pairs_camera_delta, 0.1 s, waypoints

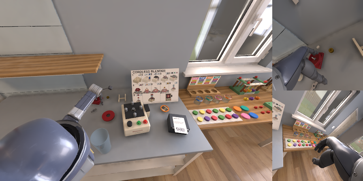R 498 154 312, 19 54 82, 53 -76 38, 26, tips 15 26 125, 24 68 126, 6 67 125, -10 40 66, -21 39 60. L -306 75 840, -3 73 69, 45 62 -64, 96, tips 15 11 123, 23 -100 126, 6 -104 126, -10 -40 66, -22 -39 60. Base. Head 30 39. Camera 656, 0 -77 -64

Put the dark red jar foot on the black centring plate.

R: position x=+1 y=-1 z=+0 grip=+1 thumb thumb_x=+0 thumb_y=+0 thumb_z=+1 index index_x=+0 index_y=+1 index_z=+0 middle middle_x=+0 middle_y=+0 middle_z=+0 little little_x=+0 little_y=+0 little_z=+0 | L: position x=-40 y=-22 z=+7 rotation rx=-2.6 ry=-3.3 rz=-4.7 thumb thumb_x=+0 thumb_y=+0 thumb_z=+0 index index_x=+0 index_y=-3 index_z=-1 middle middle_x=+0 middle_y=+0 middle_z=+0 ring ring_x=+0 ring_y=+0 ring_z=+0 little little_x=+0 little_y=+0 little_z=+0 | base forward=+0 left=+0 turn_left=+0.0 | head pan=-0.3 tilt=+0.0
